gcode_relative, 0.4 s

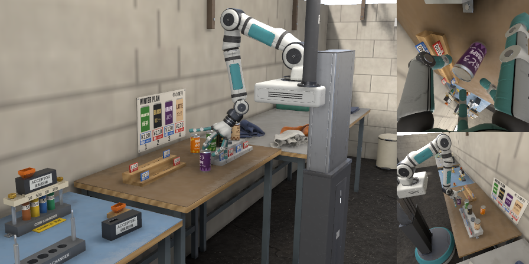R 451 111 113, 47 41 -78, -66 75 0, 78, tips 0 -47 147, 111 -36 131, 28 38 147, -28 38 147, -113 -37 129. Base. Camera -679 1888 656, 54 -81 -21, -83 -56 0

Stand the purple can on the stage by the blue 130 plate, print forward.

G91 G1 X6.5 Y5.9 Z-29.5 A0.0 B0.0 C0.0 S78.5
